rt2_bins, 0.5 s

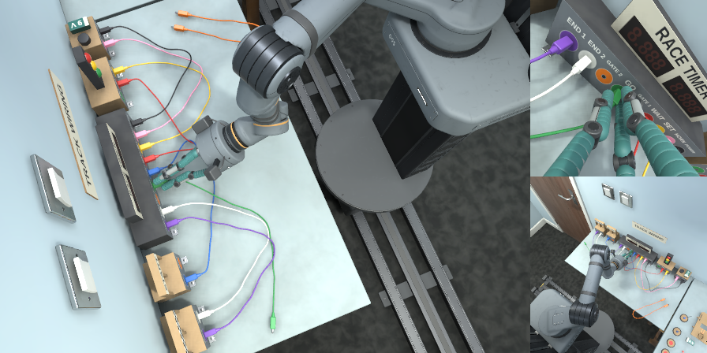R 691 9 49, 88 0 -47, 47 0 88, 14. Base. Camera 575 348 1078, -10 -25 -96, -93 37 0

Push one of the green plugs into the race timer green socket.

0 128 128 128 128 128 128 197 128 128 128
